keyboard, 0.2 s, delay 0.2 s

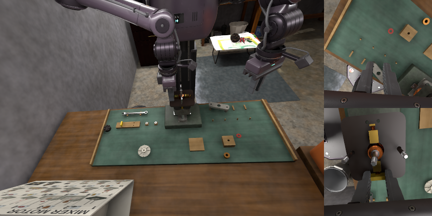R -18 456 481, 0 100 1, -3 1 -100, 23. L 272 393 413, -1 100 0, -88 0 -47, 16. Base. Camera 623, -9 74 67, 99 13 0

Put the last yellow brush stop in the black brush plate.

R> a1 r6 z15
